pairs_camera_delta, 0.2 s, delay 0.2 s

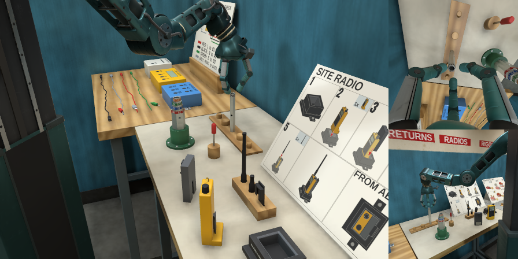R 116 -131 1044, 4 91 41, -100 2 5, 30, tips 0 -23 153, 20 12 153, -21 12 152. Base. Camera 482, -5 -91 -42

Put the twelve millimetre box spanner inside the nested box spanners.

position x=+2 y=+2 z=+2 rotation rx=+0.5 ry=+1.1 rz=-0.1 grip=+1 thumb thumb_x=+0 thumb_y=+1 thumb_z=+0 index index_x=+1 index_y=+0 index_z=+0 middle middle_x=+0 middle_y=+0 middle_z=+0 | base forward=+0 left=+0 turn_left=+0.0
